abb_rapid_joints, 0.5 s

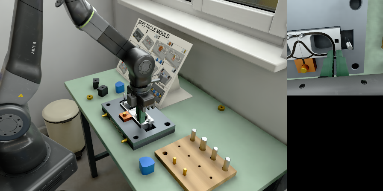R joints 28 32 104 0 43 -3, 384 -244 60, 0 0 -100, -41 -91 0, 5. Torso joints 355. Camera -166 -630 611, 69 47 -56, 56 -83 0
MoveAbsJ [27.7,31.9,104.3,-0.2,43.4,-3.3], vmax, fine, tool0;
g_MoveTo 4.6;
Set_torso [355.0];

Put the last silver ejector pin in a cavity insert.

MoveAbsJ [27.7,32.8,104.7,-0.2,42.1,-3.4], vmax, fine, tool0;
g_MoveTo 18.5;
